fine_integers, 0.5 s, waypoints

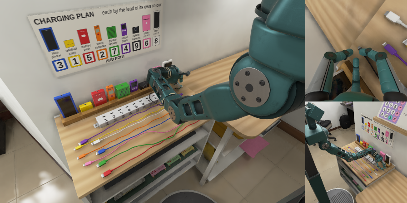R 577 -290 31, 8 -63 -77, -9 76 -64, 20, tips 0 -18 153, 16 9 153, -16 9 153. Base. Camera 10 283 592, 61 -42 -67, -55 -83 1
57716,-29043,3076,-1823,29054,-10509,1951,0,-1780,15253,1572,908,15279,-1578,911,15267,0,0,0

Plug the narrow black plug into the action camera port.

57862,-29055,3066,-1701,29091,-10543,1918,0,-1771,15253,1608,923,15275,-1571,944,15289,1,1,-9
